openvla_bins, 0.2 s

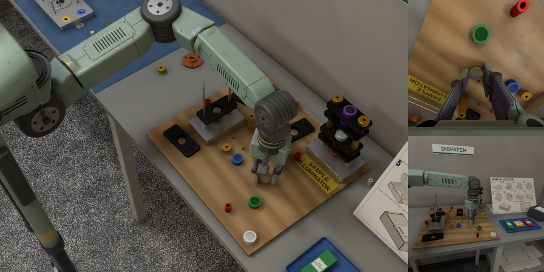R 153 96 1270, 1 60 80, -95 -25 20, 28. Base. Camera 1909, -1 -60 -80

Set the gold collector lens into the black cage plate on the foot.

128 124 122 128 128 128 0 128 128 128
